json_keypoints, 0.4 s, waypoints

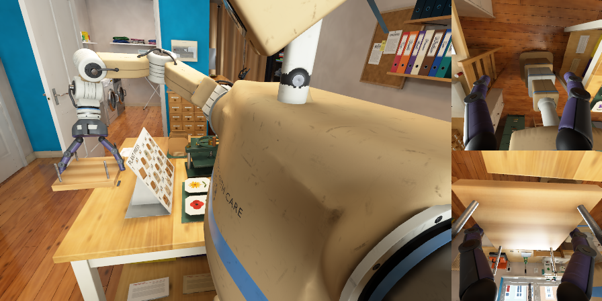R 389 -394 1126, 3 37 -93, -100 8 0, 126, tips 0 -81 142, 0 81 142. L 387 127 1184, 0 0 -100, 0 -100 0, 126, tips 0 75 146, 0 -74 147. Base. Camera 182 257 1464, -27 -87 -41, -96 28 5
{"right": {"points": [385.3, -438.5, 1237.2, 461.7, -399.5, 1125.9, 316.0, -388.5, 1125.7], "thumb": [0.0, -81.1, 142.0], "index": [0.0, 81.0, 142.0]}, "left": {"points": [387.1, 127.2, 1303.8, 387.0, 54.3, 1183.7, 387.1, 200.4, 1183.9], "thumb": [0.0, 74.6, 146.0], "index": [0.0, -74.1, 146.5]}, "base": [0.0, 0.0, 0.000]}

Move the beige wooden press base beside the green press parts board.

{"right": {"points": [391.2, -439.9, 1236.1, 467.2, -400.7, 1124.6, 321.5, -389.7, 1125.0], "thumb": [0.0, -58.0, 149.6], "index": [0.0, 46.9, 151.0]}, "left": {"points": [393.2, 126.1, 1302.1, 392.8, 53.3, 1181.9, 392.8, 199.4, 1182.2]}, "base": [-16.4, 2.3, 0.016]}
